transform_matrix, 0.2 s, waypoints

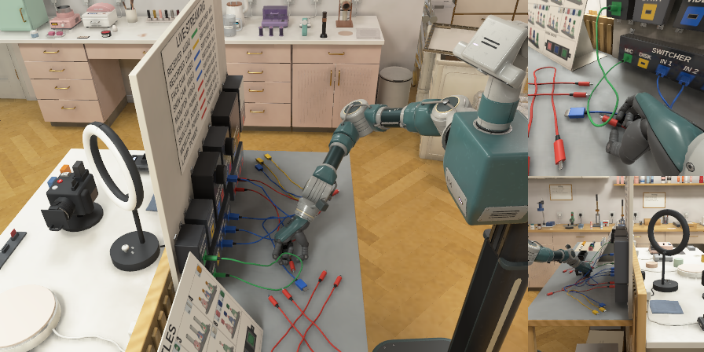R 500 -26 -2, -10 51 -85, 98 19 0, 9, tips 17 30 107, 18 64 108, 6 44 74, -10 40 66, -21 39 60. Base. Camera 576 896 972, 0 -81 -58, -100 3 -3
matrix: -0.162 0.981 -0.103 0.500 0.837 0.192 0.512 -0.026 0.522 -0.003 -0.853 -0.002; gripper: 0.009; thumb: 0.017 0.030 0.107; index: 0.018 0.064 0.108; middle: 0.006 0.044 0.074; ring: -0.010 0.040 0.066; little: -0.021 0.039 0.060
base: 0.000 0.000 0.000

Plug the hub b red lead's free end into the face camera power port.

matrix: -0.163 0.981 -0.104 0.501 0.837 0.194 0.512 -0.030 0.522 -0.003 -0.853 0.026; thumb: 0.017 0.029 0.106; little: -0.022 0.039 0.059
